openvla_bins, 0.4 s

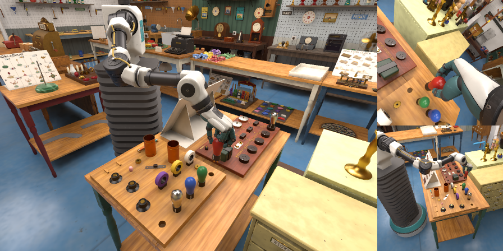R 107 58 682, -2 86 51, 95 18 -26, 32, tips 15 22 124, 24 67 126, 7 69 125, -10 43 56, -22 42 51. Base. Camera 597, 1 -86 -51

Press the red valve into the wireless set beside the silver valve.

125 129 126 128 128 127 45 128 128 128 128 128 128 128 128 128 128 128 128 128 128 128 141 139 136
